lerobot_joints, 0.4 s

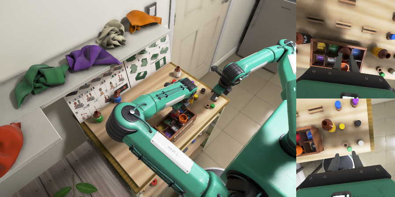R joints 88 60 -83 140 -96 92 -101, 410 -230 133, 18 0 -98, 1 -100 0, 41. L joints 112 14 -112 110 95 -68 94, 502 -20 118, 17 -1 -98, 1 -100 1, 22. Torso joints 555. Base. Camera 163 466 953, 47 -40 -79, -68 -74 -3
{"right_j1.pos": 88.4, "right_j2.pos": 60.4, "right_j3.pos": -83.1, "right_j4.pos": 140.2, "right_j5.pos": -96.5, "right_j6.pos": 92.4, "right_j7.pos": -101.0, "right_grip.pos": 37, "left_j1.pos": 112.4, "left_j2.pos": 13.8, "left_j3.pos": -112.0, "left_j4.pos": 110.1, "left_j5.pos": 95.1, "left_j6.pos": -67.8, "left_j7.pos": 93.6, "left_grip.pos": 20, "t1.pos": 555.3, "forward.pos": 0.0, "left.pos": 0.0, "turn_left.pos": 0.0}

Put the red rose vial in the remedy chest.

{"right_j1.pos": 88.5, "right_j2.pos": 60.4, "right_j3.pos": -83.0, "right_j4.pos": 140.2, "right_j5.pos": -96.4, "right_j6.pos": 92.5, "right_j7.pos": -101.0, "right_grip.pos": 37, "left_j1.pos": 112.1, "left_j2.pos": 13.7, "left_j3.pos": -112.5, "left_j4.pos": 110.0, "left_j5.pos": 94.6, "left_j6.pos": -67.3, "left_j7.pos": 93.8, "left_grip.pos": 11, "t1.pos": 554.5, "forward.pos": 0.0, "left.pos": 0.0, "turn_left.pos": 0.0}
